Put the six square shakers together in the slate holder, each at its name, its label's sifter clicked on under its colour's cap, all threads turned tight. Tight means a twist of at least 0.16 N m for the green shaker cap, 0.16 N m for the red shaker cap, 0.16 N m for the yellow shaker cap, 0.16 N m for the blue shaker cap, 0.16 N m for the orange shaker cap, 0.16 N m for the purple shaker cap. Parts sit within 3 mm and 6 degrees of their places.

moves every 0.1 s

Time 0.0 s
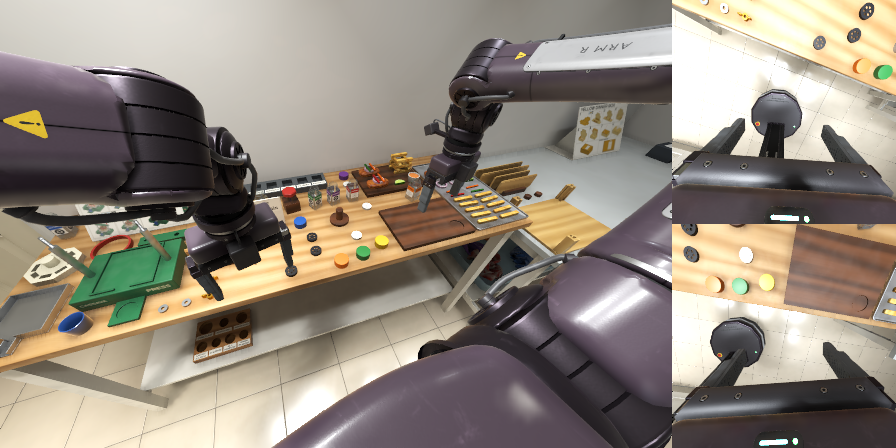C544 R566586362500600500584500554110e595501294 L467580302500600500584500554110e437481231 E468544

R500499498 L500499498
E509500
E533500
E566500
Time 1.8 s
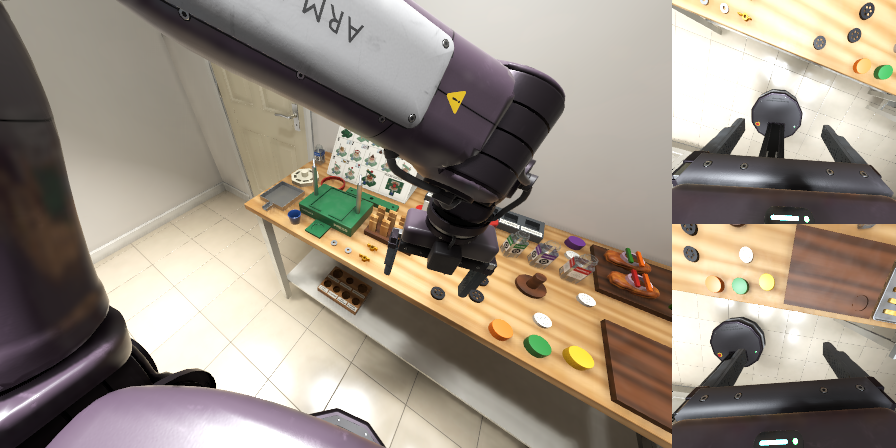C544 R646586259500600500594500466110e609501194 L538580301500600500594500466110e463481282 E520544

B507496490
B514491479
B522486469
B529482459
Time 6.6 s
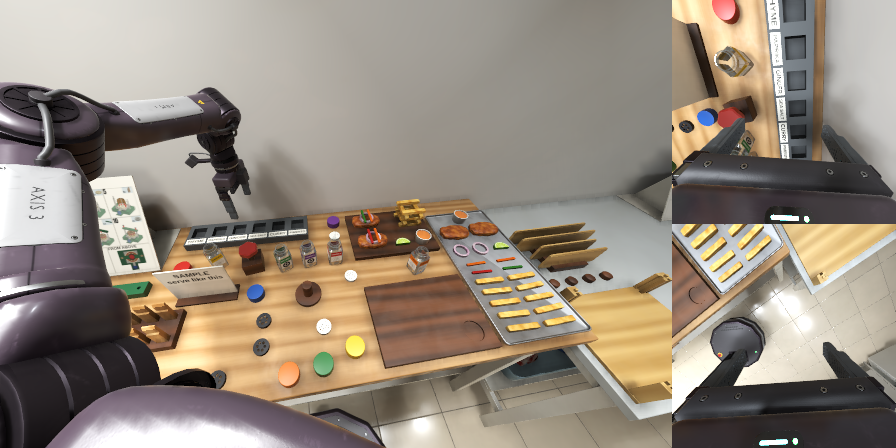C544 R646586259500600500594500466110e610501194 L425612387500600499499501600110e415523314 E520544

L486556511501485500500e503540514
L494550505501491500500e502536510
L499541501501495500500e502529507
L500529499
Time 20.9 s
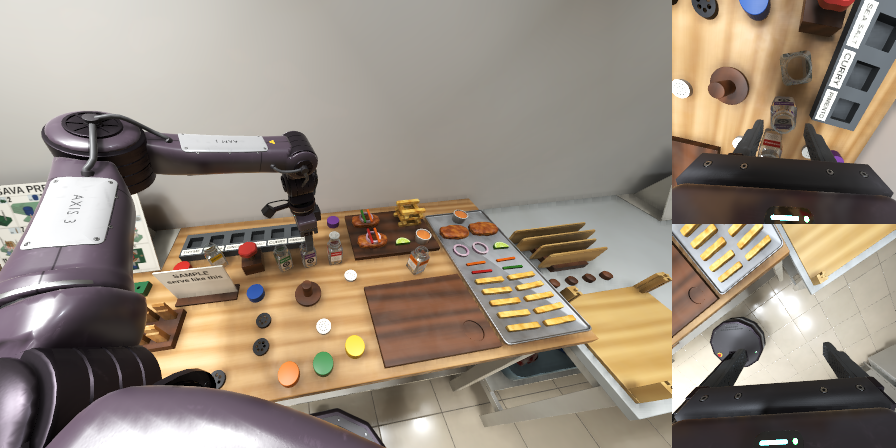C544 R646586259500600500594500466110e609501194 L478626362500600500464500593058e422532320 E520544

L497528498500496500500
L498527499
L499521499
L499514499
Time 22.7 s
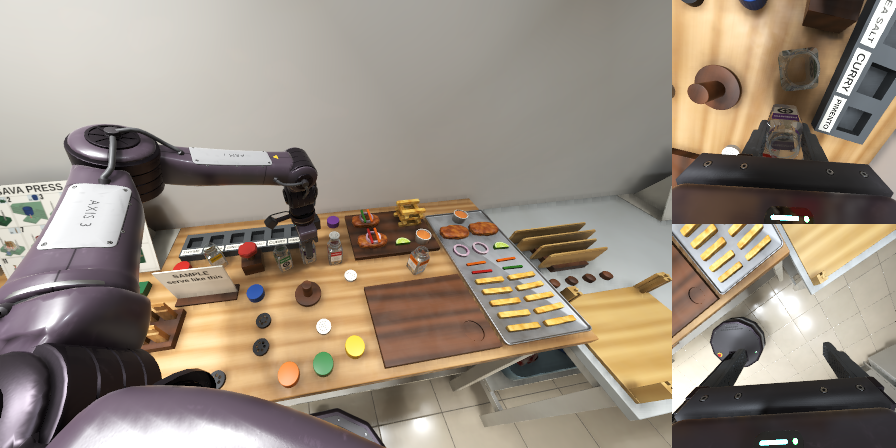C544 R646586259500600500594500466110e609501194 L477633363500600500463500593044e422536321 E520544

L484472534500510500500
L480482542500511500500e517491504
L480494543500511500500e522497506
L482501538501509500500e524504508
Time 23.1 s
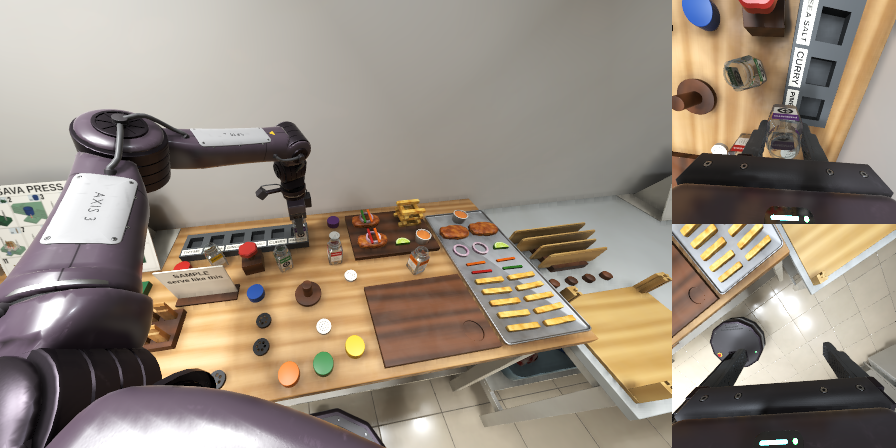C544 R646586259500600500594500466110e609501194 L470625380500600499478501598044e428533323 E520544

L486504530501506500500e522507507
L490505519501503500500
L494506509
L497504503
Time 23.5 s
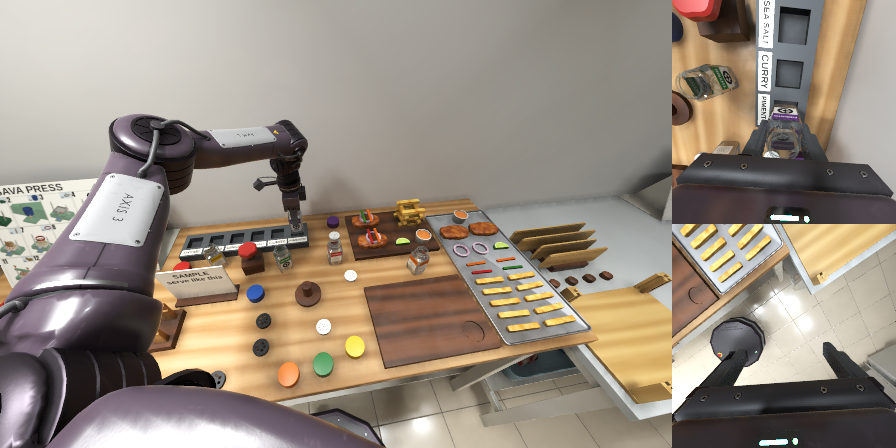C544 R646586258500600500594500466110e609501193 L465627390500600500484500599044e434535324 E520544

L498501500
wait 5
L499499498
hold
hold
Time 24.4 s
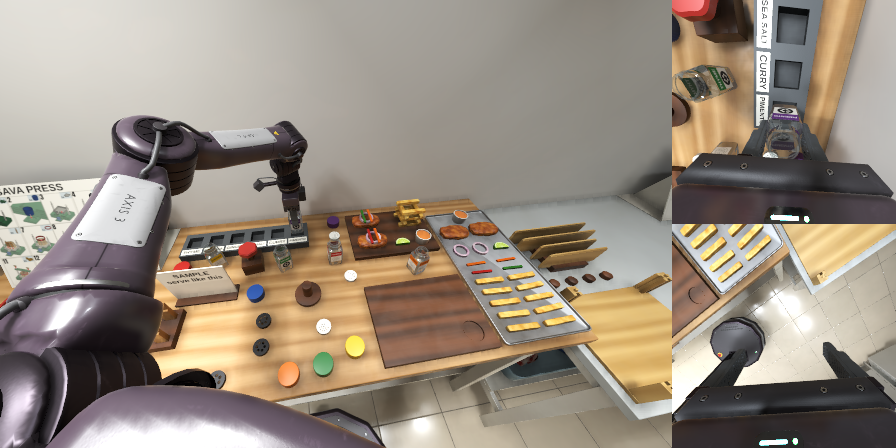C544 R646586258500600500594500466110e609501193 L465628390500600500484500599044e435535325 E520544

L499502498
L499505498
L499509499
L499510499500501499500
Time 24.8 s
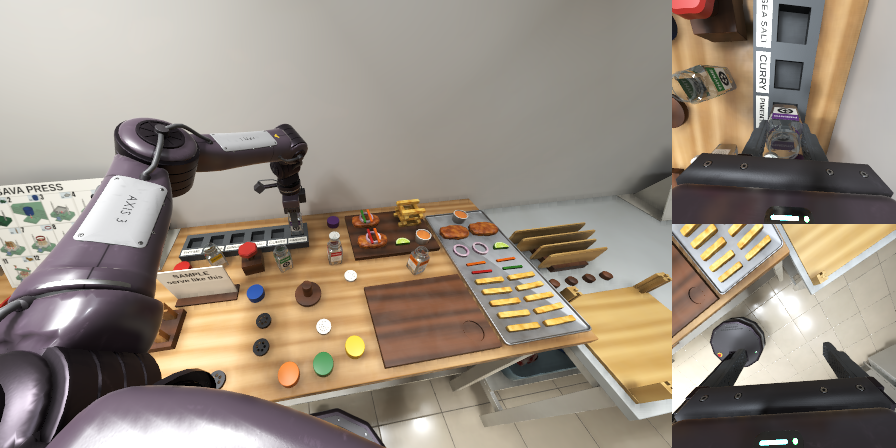C544 R646586258500600500594500466110e609501193 L465630390500600500484500599044e435537325 E520544

L499510499
L499510499500500500500
L499508499
L499505499
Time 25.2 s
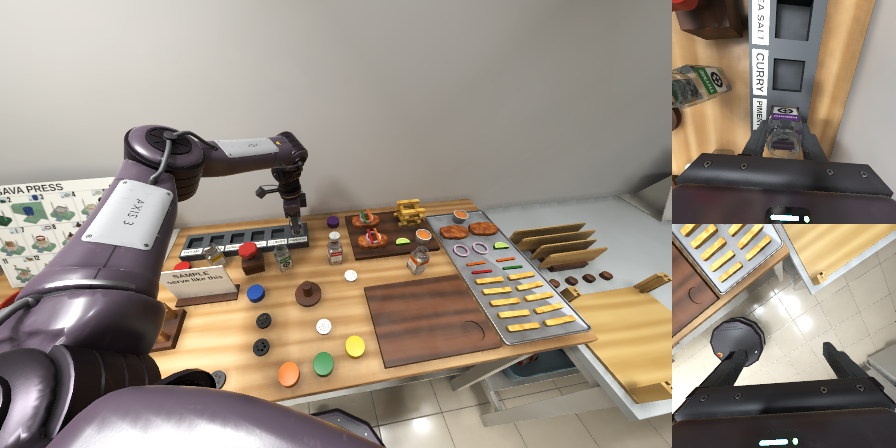C544 R646586258500600500594500466110e609501193 L465635390500600500485500599044e435539325 E520544

hold
hold
L499500498500500500515
hold
hold
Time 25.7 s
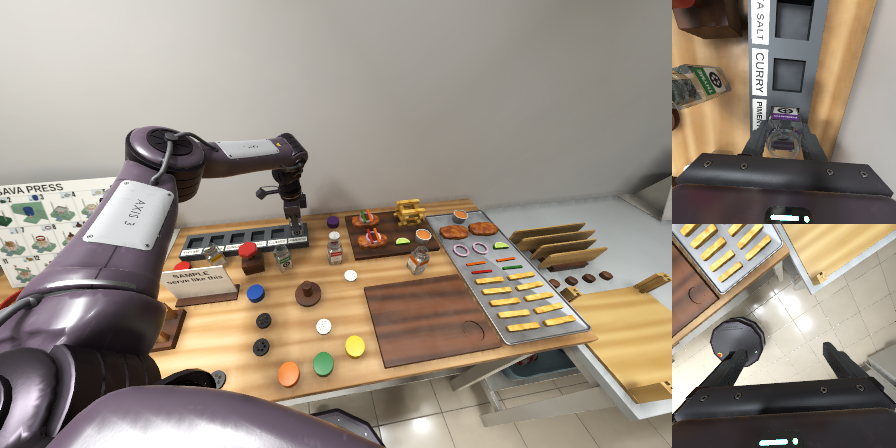C544 R646586258500600500594500466110e609501193 L465635390500600500484500599044e435539325 E520544

hold
hold
L499499499
L499496499
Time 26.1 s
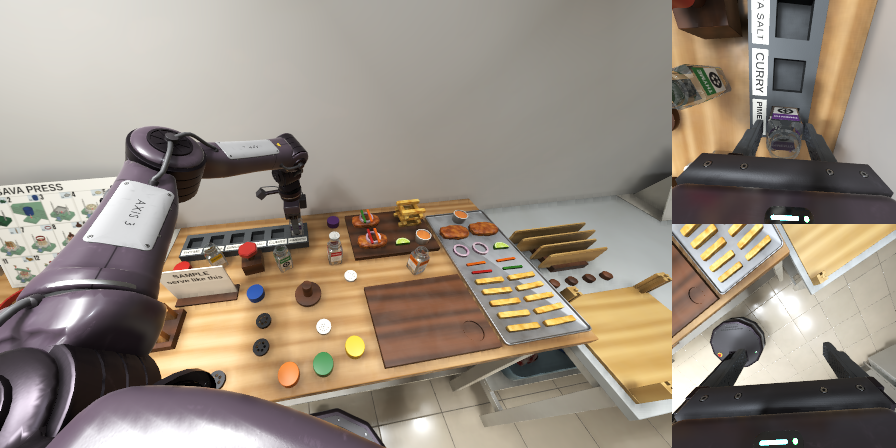C544 R646586258500600500594500466110e609501193 L465635390500600500484500599059e435539325 E520544

L499483499
L499467499500498500500
L501450498500491500500
L506440496500481501500
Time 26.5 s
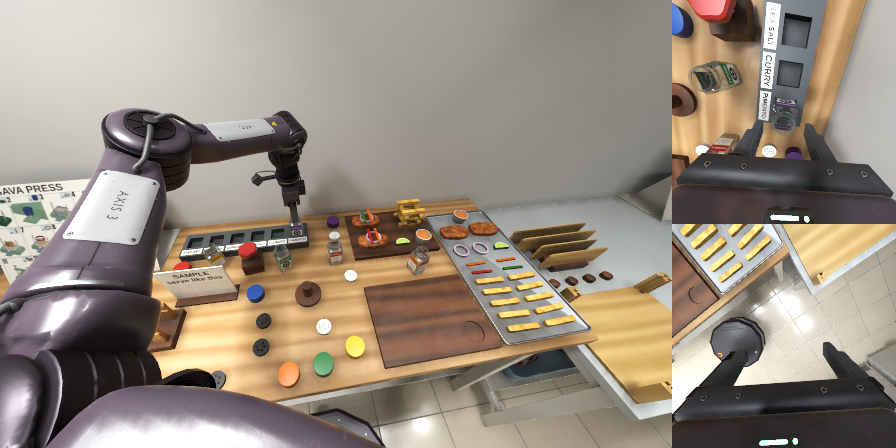C544 R646586258500600500594500466110e609501193 L466619390500600500475500597059e434533324 E520544

L517441491499468502500e520474497
L530449487498457503500e534472496
L542466483497452503500e543476496
L549484480497450503500e545484496
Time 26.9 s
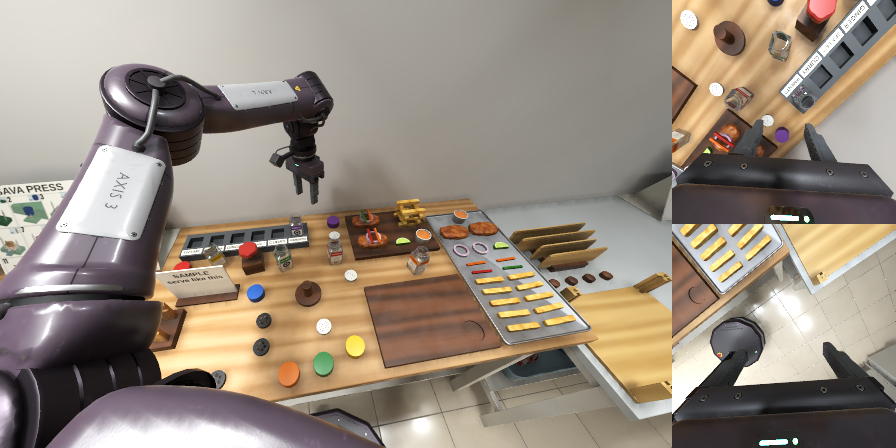C544 R646586259500600500594500466110e609501194 L481600384497600496421500562059e445521322 E520544

L551499479497449502500e541496499
L550507479496449501500e535505500
L547512480496450500500e529512502
L547513481497450500500e523515503
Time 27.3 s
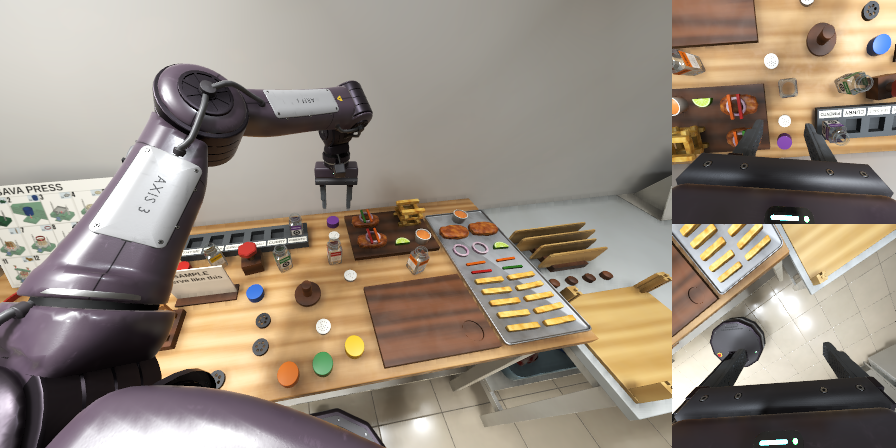C544 R646586259500600500594500466110e609501193 L503603376501599489400500490059e458521321 E520544

L547513481497450499500e517517504
L546512482497451498500e513520505
L547513482497451497500e510521505
L549513482497450497500
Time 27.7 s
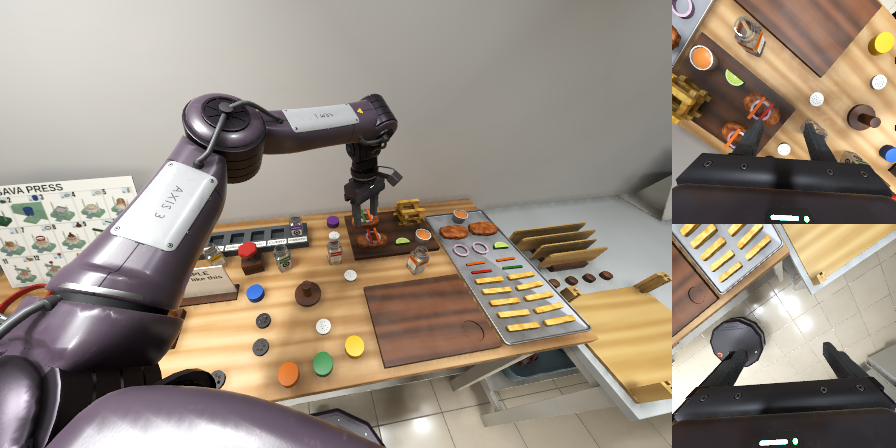C544 R646586258500600500594500466110e609501193 L525609368512599489434500425059e463528323 E520544

L551513482498450497500
L552514482499450496500
L554515482499451496500
L553515483500453496500
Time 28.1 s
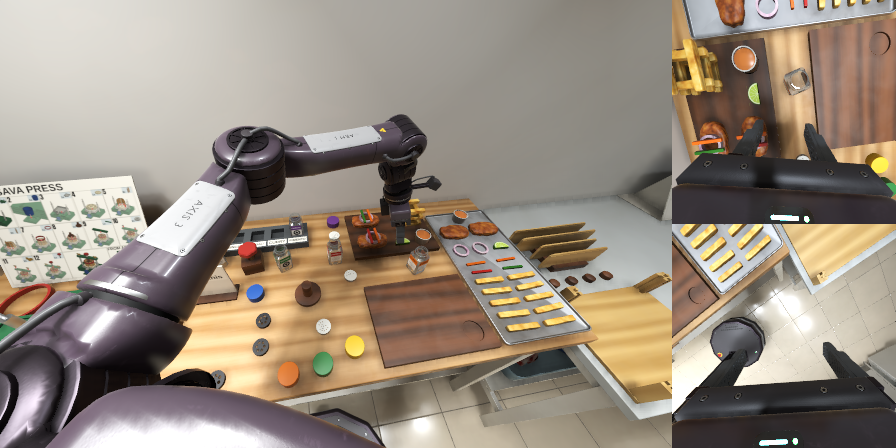C544 R646586259500600500594500466110e609501193 L549616361521598500502500400059e469538324 E520544

L547515484500460497500
L538514486500470497500
L525512490501482498500
L513509494501492499500
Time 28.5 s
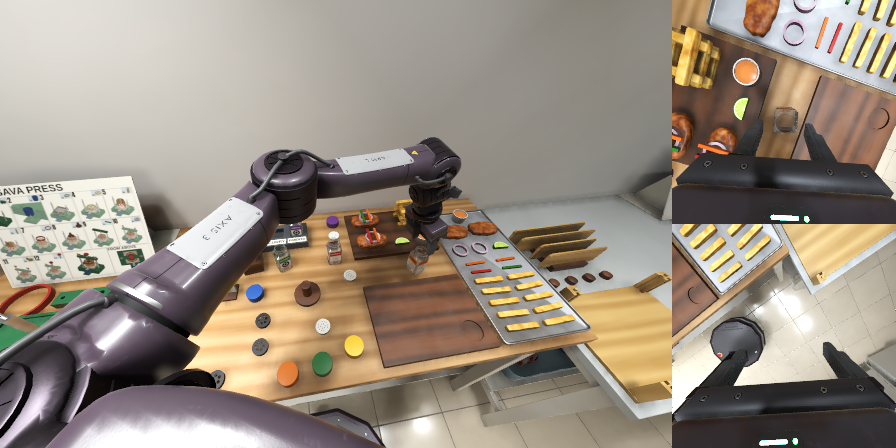C544 R646586259500600500594500466110e608501194 L564622356522597510540500408059e480545320 E520544

L505505498
hold
hold
hold
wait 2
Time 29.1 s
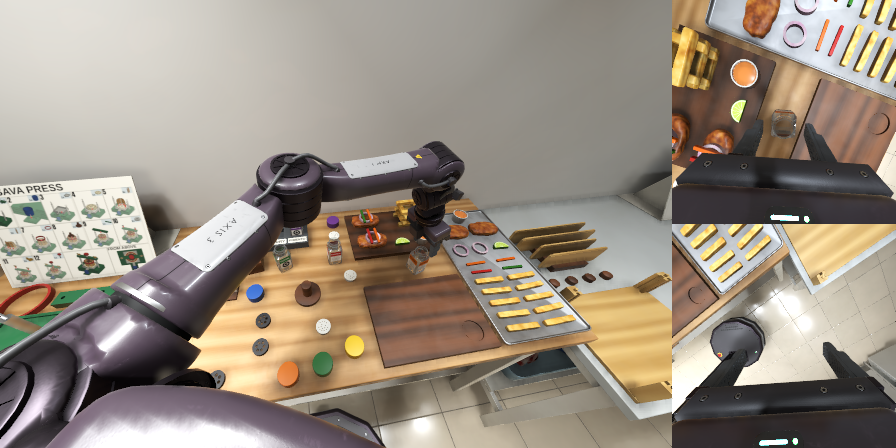C544 R646586259500600500594500466110e609501194 L566623356522597510541500409059e482546319 E520544

hold
L497499499
hold
hold
hold
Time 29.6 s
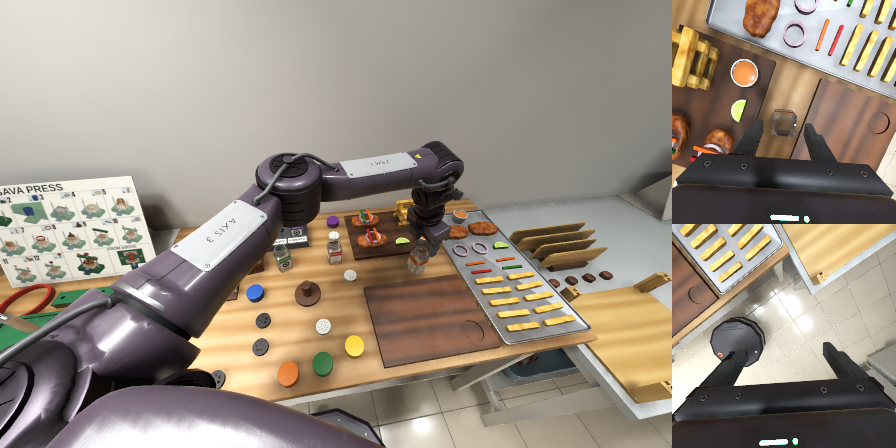C544 R646586259500600500594500466110e609501194 L565623356522597510541500409059e482546320 E520544

L498510498
L497522498
L497528498e504511497
L498526499e506512497
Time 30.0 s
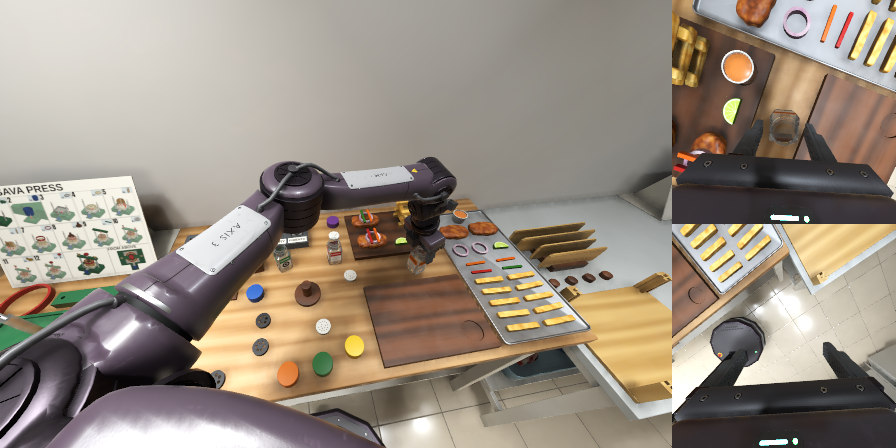C544 R646586259500600500594500466110e609501194 L565633356522597510541500409059e482550319 E520544

L498520498e505512497
L498513498
L498506499
hold
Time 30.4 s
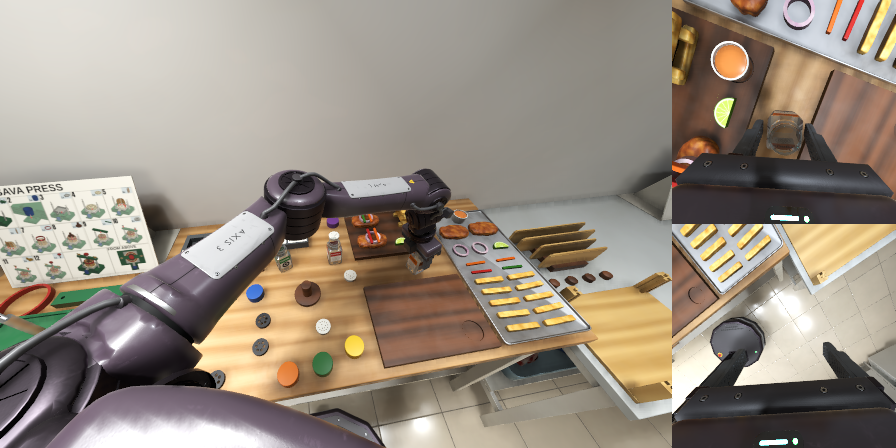C544 R646586259500600500594500466110e609501194 L565638356522597510541500409059e483553319 E520544

hold
hold
L499499499500500500482
hold
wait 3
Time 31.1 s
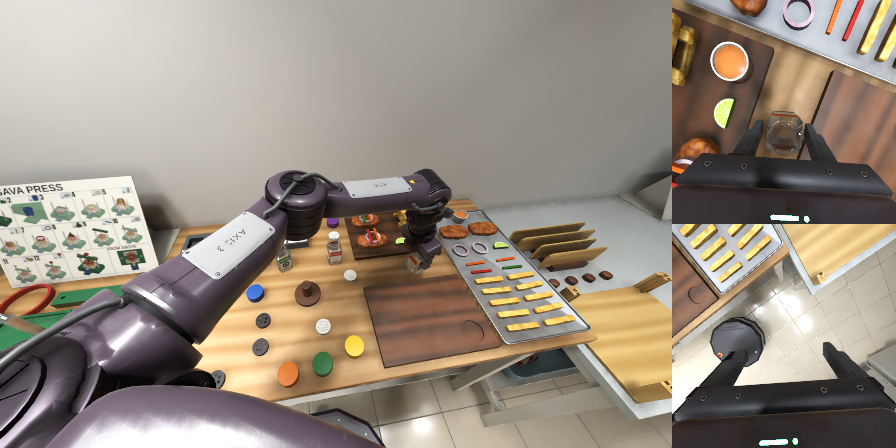C544 R646586259500600500594500466110e609501194 L565638356522597510541500409059e483553319 E520544

hold
hold
hold
L495491499500500500494
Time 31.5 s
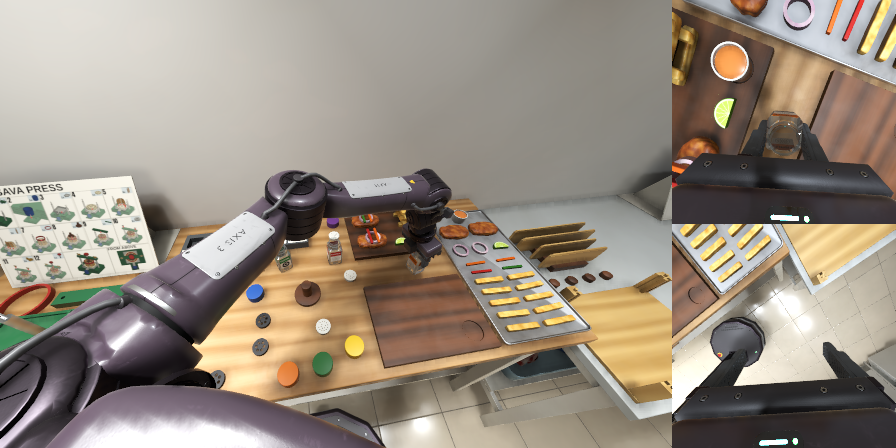C544 R646586259500600500594500466110e609501194 L565638356522597510541500409044e483553319 E520544

L491478500
L479467504500501499500
L463462509500503499500
L450463513499503500500
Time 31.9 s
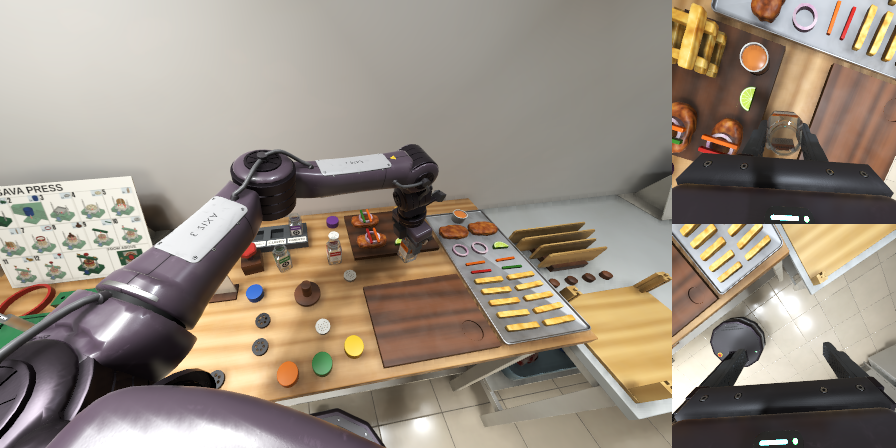C544 R646586259500600500594500466110e608501194 L553623359523597510538500408044e471547324 E520544

L444468515499503500500e452478510
L441474515500503500500e451474505
L440477515500504501500
L440479514499504501500
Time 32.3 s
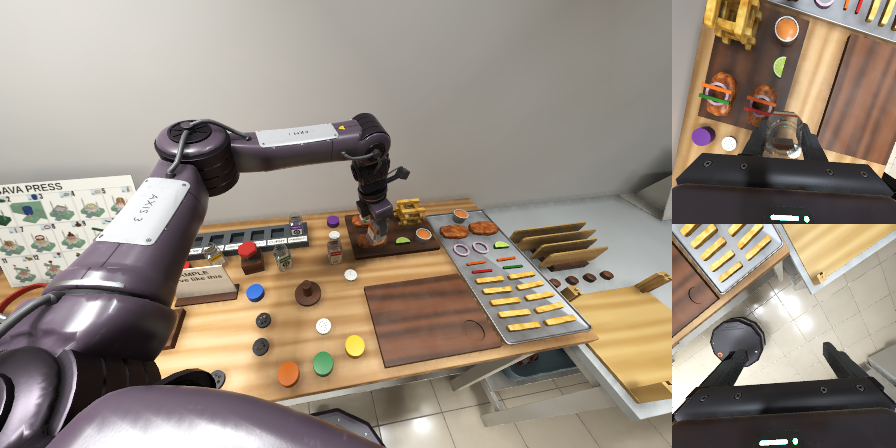C544 R646585259500600500594500466110e609501194 L529612366523597508533500406044e449537326 E520544

L439479515499504500500e456487495
L439480516500504500500e459482491
L439480516500504500500e463481488
L440480515500504500500e468483487
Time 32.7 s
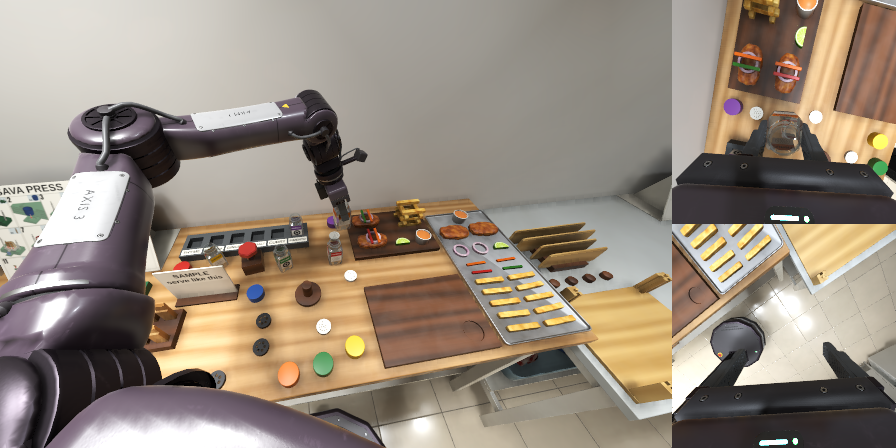C544 R646586258500600500594500466110e609501193 L502604373524597507527500404044e429531322 E520544

L440479516500503500500e471486486
L440479516500503501500e477485486
L439480516500504501500e481488487
L439484516500504500500e484492489
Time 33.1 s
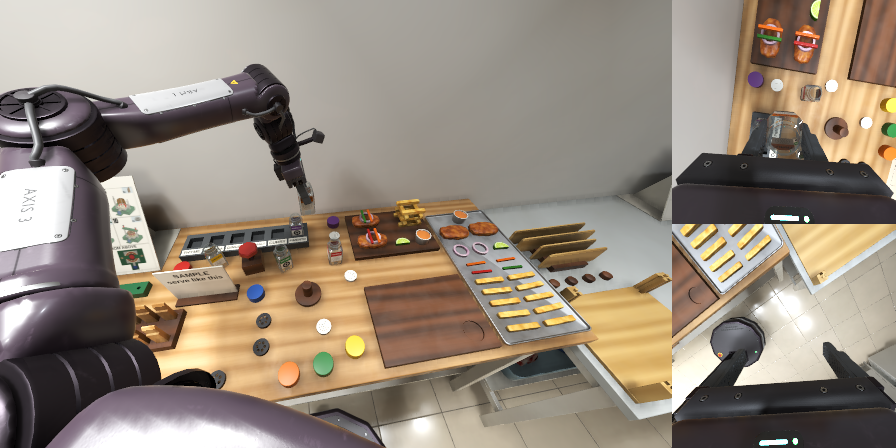C544 R646586259500600500594500466110e609501194 L476595380524597505522500402044e417525316 E520544

L438490516500503500500
L442504515500503500500
L449525513500503501500
L463543509500503501500
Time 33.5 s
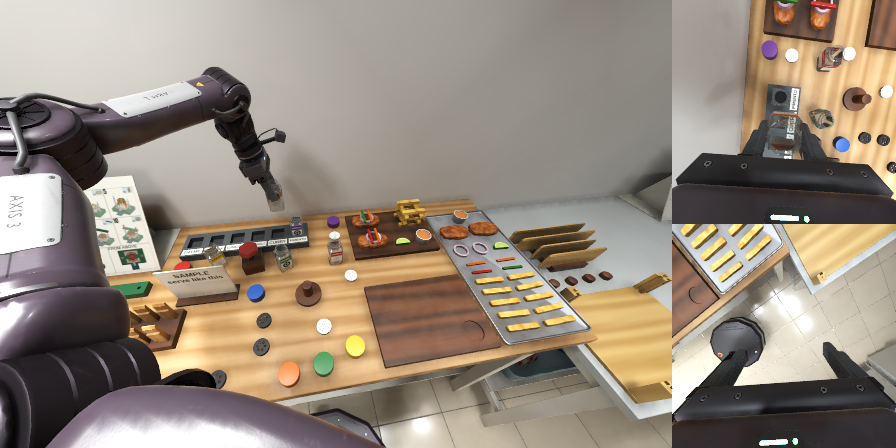C544 R646586259500600500594500466110e610501194 L453601386525597504517499402044e412526313 E520544

L478554505501502500500
L490554502501501500500
L497546499
L500534498
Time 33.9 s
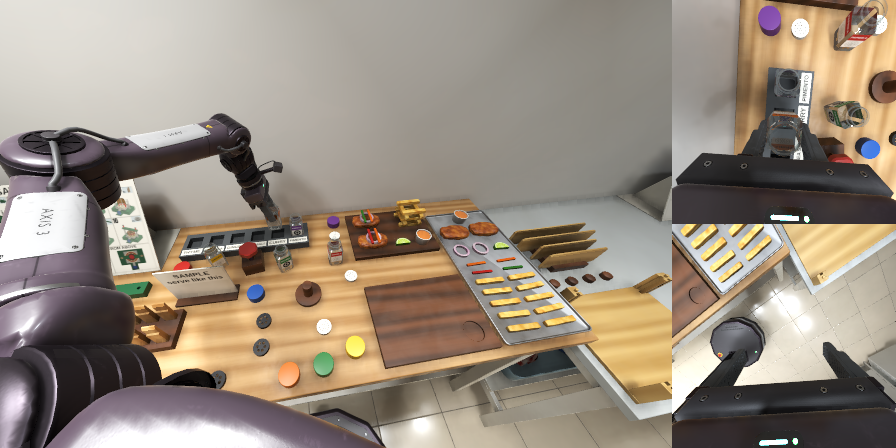C544 R646586259500600500594500466110e610501193 L449623387524597503516499401044e410536314 E520544

L500523498
L500512499
L500504499
hold
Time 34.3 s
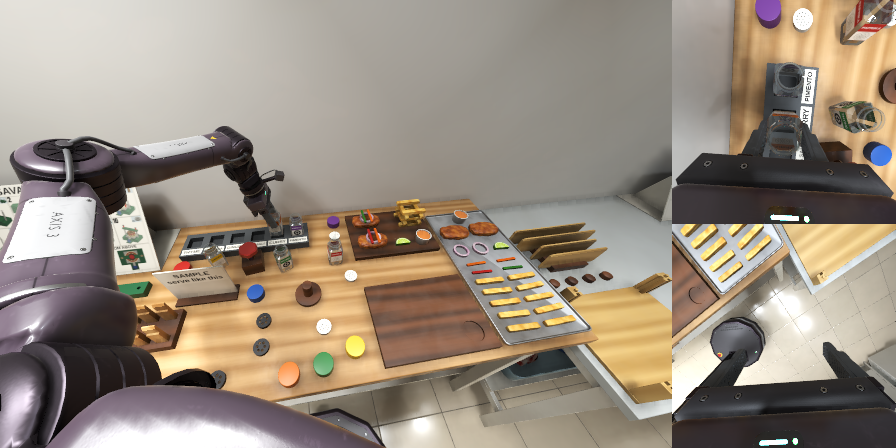C544 R646586259500600500594500466110e610501194 L449628387524597504516500401044e410539315 E520544

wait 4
L500499499
L501499499
hold
L501499498
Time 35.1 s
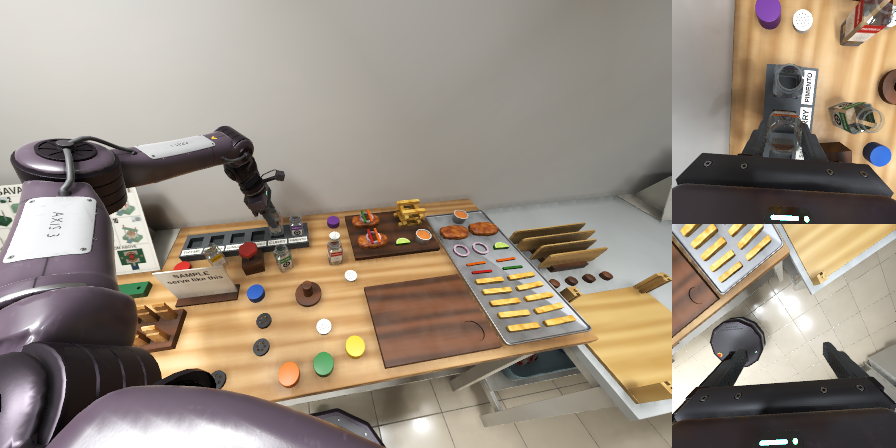C544 R646586259500600500594500466110e610501194 L449628387524597504516500401044e410539315 E520544

hold
hold
L499502499
L499504499
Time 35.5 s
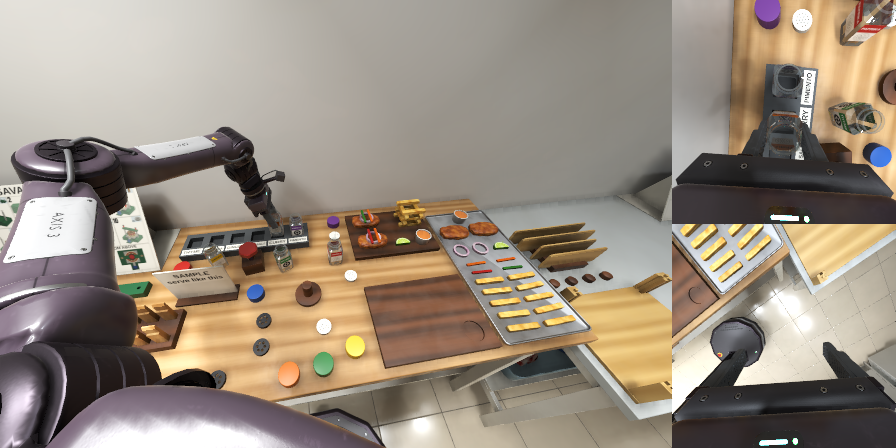C544 R646586259500600500594500466110e610501194 L449629387524597504516500401044e410539315 E520544

L500508499
L500510499
L499511499
L500510499
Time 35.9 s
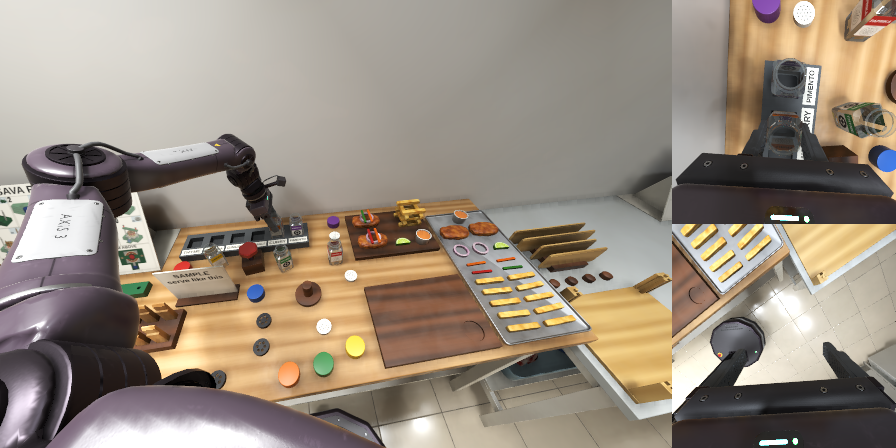C544 R646586259500600500594500466110e610501194 L449633387524597504516500401044e411541316 E520544

L500507499
L500504499
L500502498
hold
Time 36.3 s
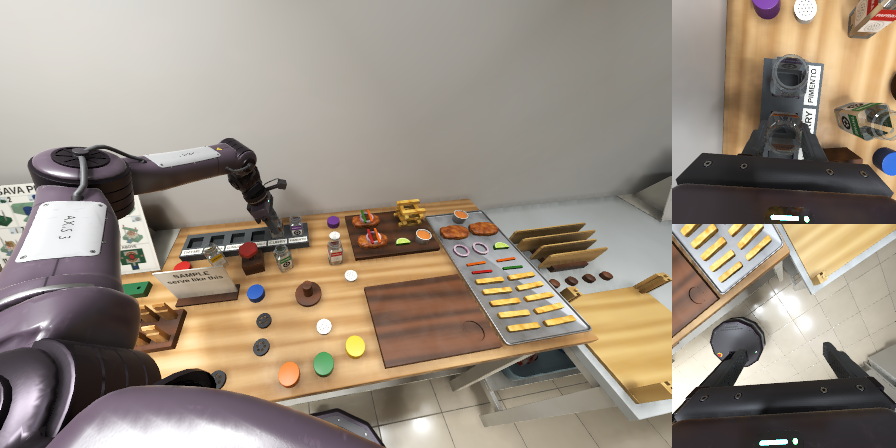C544 R646586259500600500594500466110e610501194 L449635387524597504516500401044e411542316 E520544

hold
hold
L500500499500500500515
hold
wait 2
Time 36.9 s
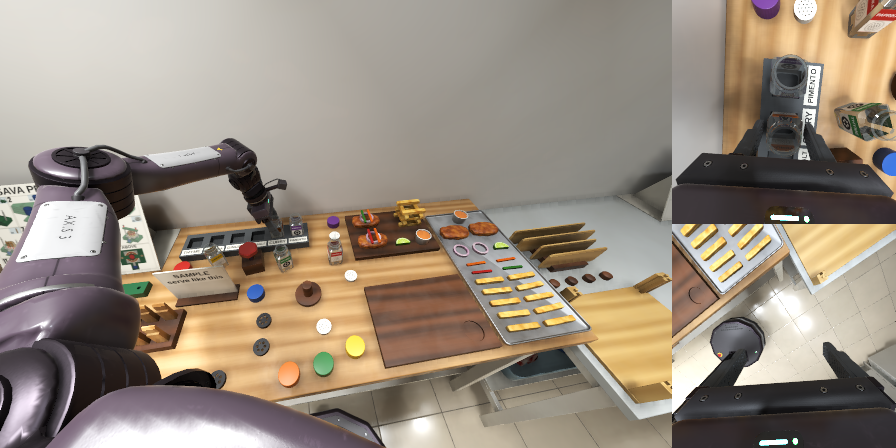C544 R646586259500600500594500466110e610501194 L449635387524597504516500401059e411542316 E520544

L499499499
hold
L499491499
L500479499
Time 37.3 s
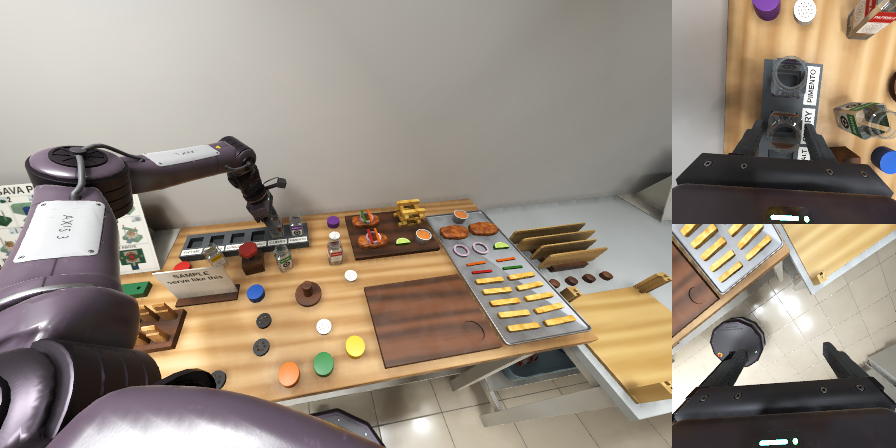C544 R646586259500600500594500466110e610501193 L449633387524597504516500401059e411542316 E520544

L501464498e501483498
L503451497
L513452492500500502500
L531466484499500505500
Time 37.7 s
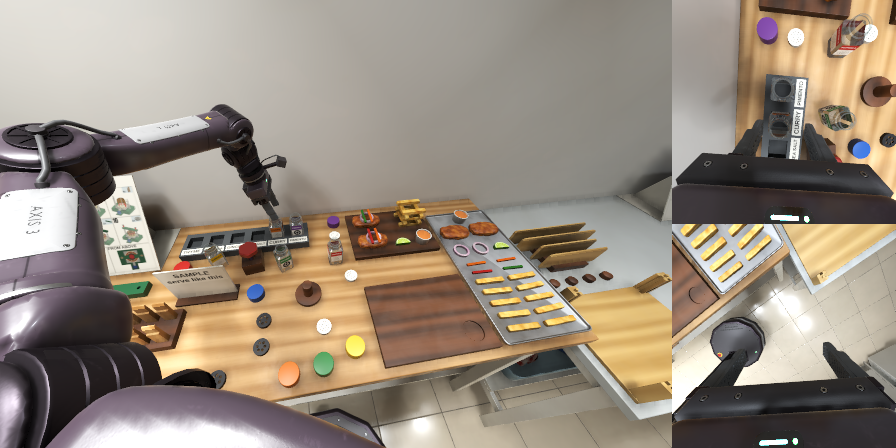C544 R646585259500600500594500466110e610501194 L454614385522597504516500401059e410534314 E520544

L545483479498500507500
L551497476498500507500e525491512
L552504475499499507500e529493513
L552505475499499508500e535495514
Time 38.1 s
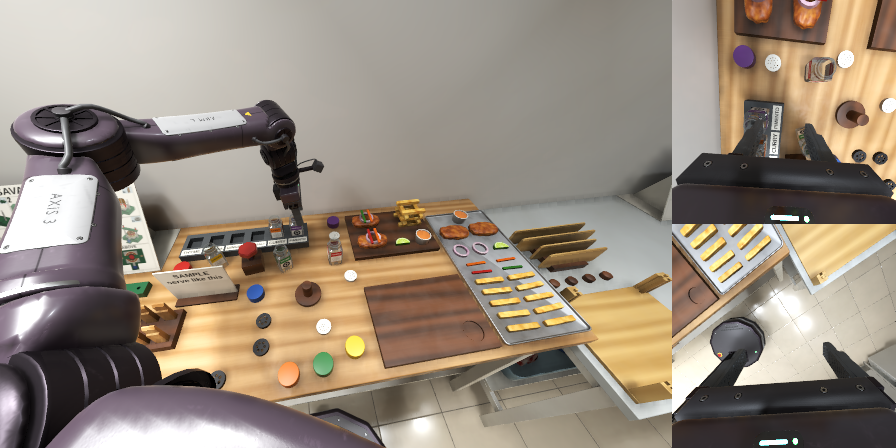C544 R646586259500600500594500466110e609501194 L476613375511599502517500401059e418529318 E520544

L550506474499500507500e541497515
L549507476499500506500e543494512
L541511479499500505500e542495509
L530515484499500504500e534501507
